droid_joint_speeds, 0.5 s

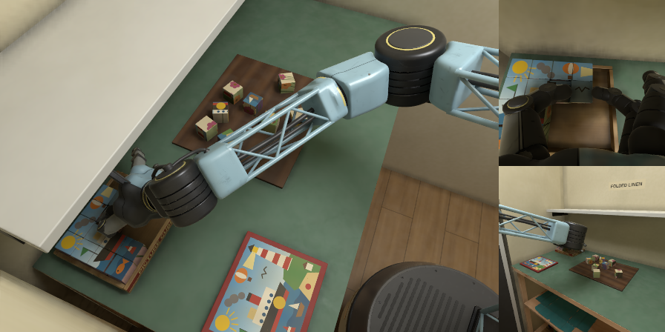R joints 20 108 86 90 -151 68 161, 903 328 56, 70 11 -70, 17 -98 2, 32, tips 0 -29 157, 30 110 168, 0 26 160, -30 110 168. Torso joints 614. Camera 482 459 738, 29 -45 -84, -83 -56 1

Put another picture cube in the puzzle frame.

[0.02, -0.04, 0.02, 0.04, 0.04, 0.03, -0.01, 0.76, 0.000, -0.007, 0.000, 0.000, 0.002, -0.001, 0.000, 0.009, 0.000, 0.000, 0.002, -0.002, 0.000]
